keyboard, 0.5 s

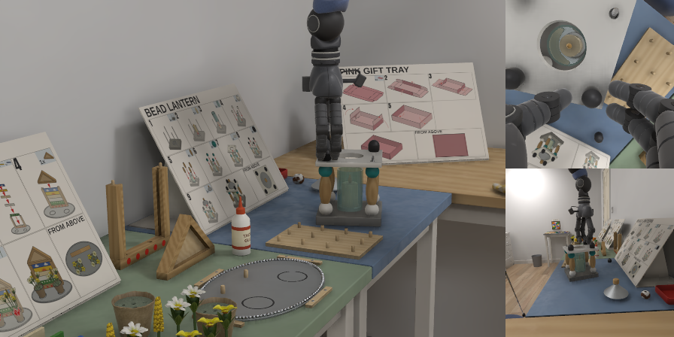R 151 368 1769, 1 100 0, 2 0 -100, 42, tips 0 -33 176, 15 31 178, -15 32 178. Base. Camera 538, 0 23 97, 100 2 0

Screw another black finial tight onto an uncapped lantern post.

> a2 q52
